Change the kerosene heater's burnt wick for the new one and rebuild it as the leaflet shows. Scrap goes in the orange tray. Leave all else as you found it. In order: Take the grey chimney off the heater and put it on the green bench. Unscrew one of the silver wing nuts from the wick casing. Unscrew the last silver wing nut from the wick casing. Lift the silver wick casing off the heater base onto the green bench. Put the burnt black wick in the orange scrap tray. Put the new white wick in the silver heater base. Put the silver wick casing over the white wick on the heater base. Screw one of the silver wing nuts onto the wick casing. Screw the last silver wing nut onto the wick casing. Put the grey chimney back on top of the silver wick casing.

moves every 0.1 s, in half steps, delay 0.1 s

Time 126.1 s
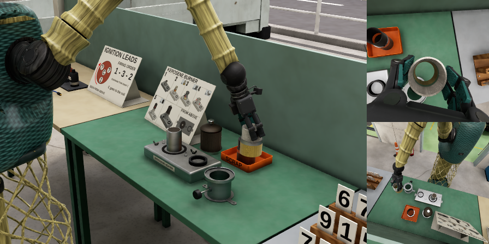C522 R560661642534594508525500403072e478504650

R421488574499482502500
R421496576501482503500e482468456
R418498577502482501500e503472412
R419500574502482501500e523486383
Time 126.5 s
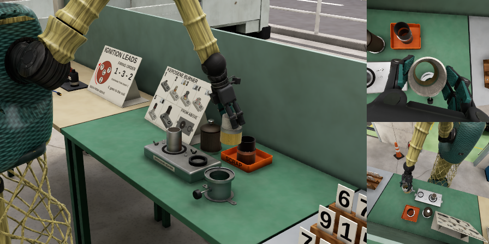C522 R543658658532594512537499407072e470496646

R419502574502482501500e532500388
R421504576502482501500e528510425
R419504580502482501500
R417506579502482501500
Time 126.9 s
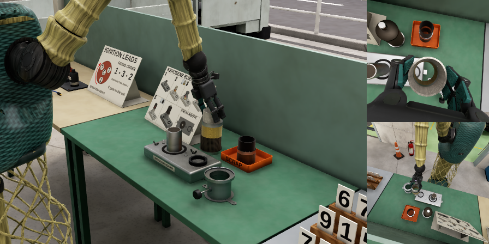C522 R526658674531594517549499413072e475495625

R419510576502482501500
R419514574502482501500
R421516574503482499500
R421518574503484499500
